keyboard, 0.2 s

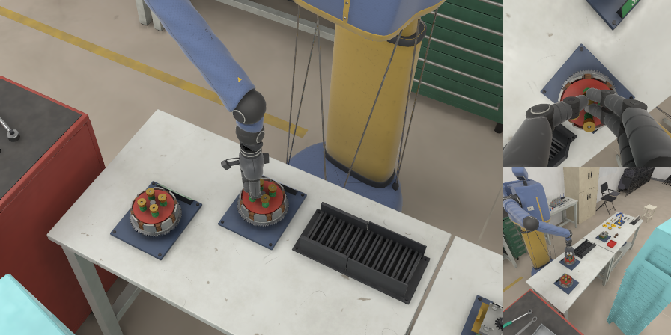R -44 1624 1188, 0 100 0, -17 0 99, 0, tips 0 -10 174, 15 8 174, -15 13 177. Base. Camera 1749, -2 79 62, 100 3 0

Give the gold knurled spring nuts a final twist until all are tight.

> a2 f1 e21
